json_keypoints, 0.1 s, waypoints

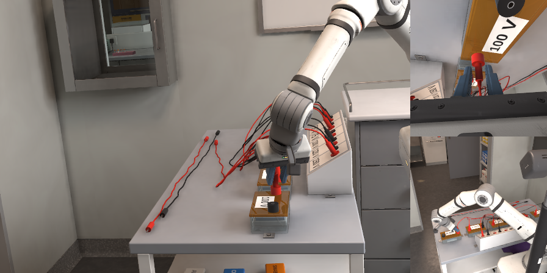R 487 385 89, 23 -54 -81, 93 38 1, 22. Camera 351 1624 516, 22 -94 -25, -97 -21 -9
{"arm": {"points": [460.0, 449.2, 186.3, 467.8, 377.0, 88.5, 506.3, 392.6, 88.9]}}

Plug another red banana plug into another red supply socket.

{"arm": {"points": [457.4, 457.1, 210.1, 465.3, 385.0, 112.2, 503.8, 400.7, 112.6]}}
